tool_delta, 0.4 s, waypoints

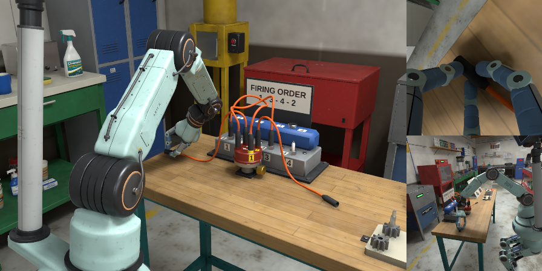R -121 568 1323, -52 82 26, 74 58 -34, 19, tips 0 -24 146, 14 3 148, -14 3 147. Base. Camera 1392, -1 36 93, 100 2 0

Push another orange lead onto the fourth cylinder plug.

R509473365500520461485t500500500i484499493m515500494
